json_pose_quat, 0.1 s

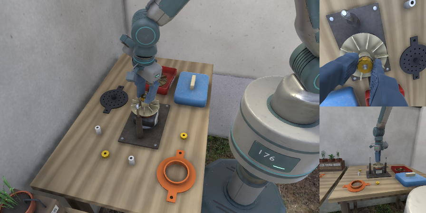R 265 -471 141, -3 -13 -99, -21 -97 13, 26. Base. Camera 711 -124 620, -61 -38 -69, -52 85 0
{"arm": {"position": [0.265, -0.471, 0.141], "rotation": [0.067, 0.992, -0.105, -0.006], "gripper": 0.026}, "base": [0.000, 0.000, 0.000]}

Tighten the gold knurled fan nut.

{"arm": {"position": [0.264, -0.471, 0.139], "rotation": [0.065, 0.986, -0.156, -0.009], "gripper": 0.000}}
